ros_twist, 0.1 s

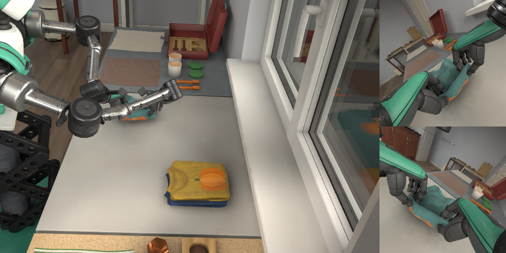R 560 -76 35, -21 13 -97, -7 99 15, 5, tips 16 39 123, 21 58 125, 4 58 124, -13 54 122, -28 55 109. L 457 -69 35, 24 2 -97, -46 -88 -13, 3, tips 17 -41 123, 21 -59 125, 4 -59 124, -12 -54 122, -27 -56 109. Base. Camera 364 -1305 870, 23 78 -58, 97 -24 6

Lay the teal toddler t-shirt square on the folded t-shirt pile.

right_twist: {linear: {x: 0.007, y: 0.020, z: 0.062}, angular: {x: 0.00, y: 0.00, z: 0.00}}
right_gripper: {position: 0.000}
right_thumb: {thumb_x: 0.000, thumb_y: 0.000, thumb_z: 0.000}
right_index: {index_x: 0.000, index_y: 0.000, index_z: 0.000}
right_middle: {middle_x: 0.000, middle_y: 0.000, middle_z: 0.000}
right_ring: {ring_x: 0.000, ring_y: 0.000, ring_z: 0.000}
right_little: {little_x: 0.000, little_y: 0.000, little_z: 0.000}
left_twist: {linear: {x: 0.004, y: 0.016, z: 0.065}, angular: {x: -0.04, y: 0.01, z: 0.00}}
left_gripper: {position: 0.000}
left_thumb: {thumb_x: 0.000, thumb_y: 0.000, thumb_z: 0.000}
left_index: {index_x: 0.000, index_y: 0.000, index_z: 0.000}
left_middle: {middle_x: 0.000, middle_y: 0.000, middle_z: 0.000}
left_ring: {ring_x: 0.000, ring_y: 0.000, ring_z: 0.000}
left_little: {little_x: 0.000, little_y: 0.000, little_z: 0.000}
cmd_vel: {linear: {x: 0.000, y: 0.000}, angular: {z: 0.00}}
